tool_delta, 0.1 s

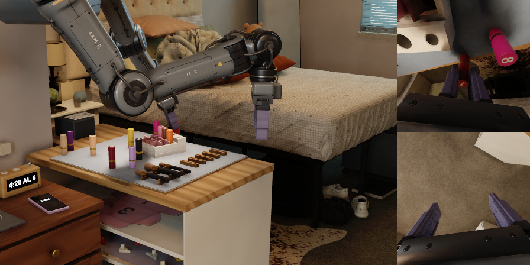R 155 382 1425, 0 100 0, 5 0 100, 94. L -93 588 2240, 32 94 12, -36 0 93, 22. Base. Camera 1460, 0 27 96, 100 0 0

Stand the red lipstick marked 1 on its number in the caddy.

R500500500 L500500499500500500492 B500500500
